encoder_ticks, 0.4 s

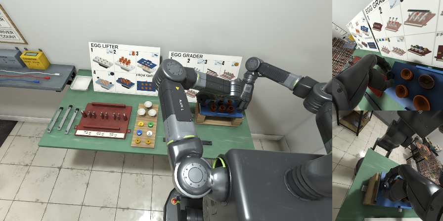R joints 90 15 -102 55 126 -101 -126, 476 -103 132, 1 0 -100, -97 26 -1, 28, tips 15 25 124, 24 67 125, 5 69 125, -10 43 56, -22 42 51. L joints 101 17 -114 101 68 -93 134, 477 96 133, 1 0 -100, -66 -75 0, 29, tips 16 -25 124, 24 -68 125, 6 -69 125, -11 -43 56, -22 -41 51. Torso joints 358. Base. Camera -103 303 842, 58 0 -81, 6 -100 4
3068,2217,888,2669,3482,894,620,28,15,25,124,24,67,125,5,69,125,-10,43,56,-22,42,51,3197,2243,753,3197,2825,989,3574,29,16,-25,124,24,-68,125,6,-69,125,-11,-43,56,-22,-41,51,358,0,0,2048

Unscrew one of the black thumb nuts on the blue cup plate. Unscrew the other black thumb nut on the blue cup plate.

3081,2436,894,2944,3512,1300,1180,29,15,25,124,24,69,125,6,69,125,-10,40,62,-21,39,56,3251,2423,683,3341,2641,1380,3075,29,15,-25,124,24,-69,125,6,-69,125,-10,-41,62,-21,-40,57,359,0,0,2048
